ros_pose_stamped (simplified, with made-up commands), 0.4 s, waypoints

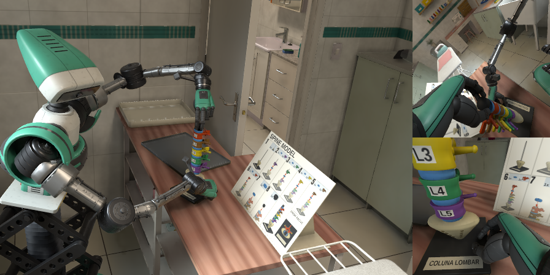R 565 147 25, -25 53 -81, 89 46 2, 2, tips 21 34 123, 17 58 122, 6 44 73, -10 41 65, -21 39 58. L 538 196 310, 0 0 -100, -11 99 0, 24, tips 17 -28 124, 23 -67 124, 6 -66 125, -10 -43 56, -22 -42 51. Base. Camera 495 -1348 958, 5 91 -41, 100 -2 7
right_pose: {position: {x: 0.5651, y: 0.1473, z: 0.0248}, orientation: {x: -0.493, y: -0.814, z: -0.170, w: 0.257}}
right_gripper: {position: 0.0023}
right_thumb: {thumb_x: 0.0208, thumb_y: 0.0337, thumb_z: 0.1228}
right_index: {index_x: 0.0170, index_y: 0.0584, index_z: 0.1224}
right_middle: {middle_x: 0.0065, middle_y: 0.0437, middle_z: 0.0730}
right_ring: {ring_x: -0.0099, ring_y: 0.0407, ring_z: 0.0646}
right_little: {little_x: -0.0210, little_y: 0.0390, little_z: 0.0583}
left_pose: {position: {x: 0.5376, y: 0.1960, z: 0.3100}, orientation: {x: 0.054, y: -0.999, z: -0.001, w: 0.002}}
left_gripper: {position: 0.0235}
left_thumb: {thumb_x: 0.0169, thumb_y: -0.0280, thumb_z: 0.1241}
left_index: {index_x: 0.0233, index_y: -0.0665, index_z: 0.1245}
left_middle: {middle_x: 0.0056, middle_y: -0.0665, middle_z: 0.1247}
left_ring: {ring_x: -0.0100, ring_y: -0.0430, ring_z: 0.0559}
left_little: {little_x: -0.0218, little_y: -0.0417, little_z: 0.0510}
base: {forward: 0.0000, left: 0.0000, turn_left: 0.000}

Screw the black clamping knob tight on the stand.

right_pose: {position: {x: 0.5634, y: 0.1455, z: 0.0066}, orientation: {x: -0.496, y: -0.814, z: -0.159, w: 0.257}}
right_gripper: {position: 0.0123}
right_thumb: {thumb_x: 0.0148, thumb_y: 0.0277, thumb_z: 0.1243}
right_index: {index_x: 0.0152, index_y: 0.0654, index_z: 0.1249}
right_middle: {middle_x: 0.0064, middle_y: 0.0437, middle_z: 0.0723}
right_ring: {ring_x: -0.0100, ring_y: 0.0408, ring_z: 0.0640}
right_little: {little_x: -0.0207, little_y: 0.0389, little_z: 0.0582}
left_pose: {position: {x: 0.5398, y: 0.1949, z: 0.3085}, orientation: {x: -0.221, y: -0.975, z: 0.002, w: 0.004}}
left_gripper: {position: 0.0220}
left_thumb: {thumb_x: 0.0161, thumb_y: -0.0278, thumb_z: 0.1241}
left_index: {index_x: 0.0232, index_y: -0.0676, index_z: 0.1245}
left_middle: {middle_x: 0.0056, middle_y: -0.0674, middle_z: 0.1248}
left_ring: {ring_x: -0.0102, ring_y: -0.0433, ring_z: 0.0557}
left_little: {little_x: -0.0214, little_y: -0.0417, little_z: 0.0509}
base: {forward: 0.0000, left: 0.0001, turn_left: 0.000}
